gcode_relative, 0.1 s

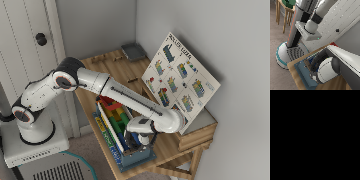R 454 -305 119, -2 0 -100, -49 87 1, 24, tips 21 44 177, 34 89 179, 9 89 178, -14 57 94, -31 55 85. Base. Camera 135 -996 1232, 29 65 -71, 92 -39 2

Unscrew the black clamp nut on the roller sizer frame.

G91 G1 X0.5 Y0.7 Z0.1 A0.0 B0.0 C10.5 S6.4
M100 (thumb) 1.1 8.2 -3.8
M100 (index) 0.1 -3.5 -0.9
M100 (middle) -1.0 -3.6 -2.2
M100 (ring) 0.1 0.0 -4.0
M100 (little) 0.6 0.9 -3.2
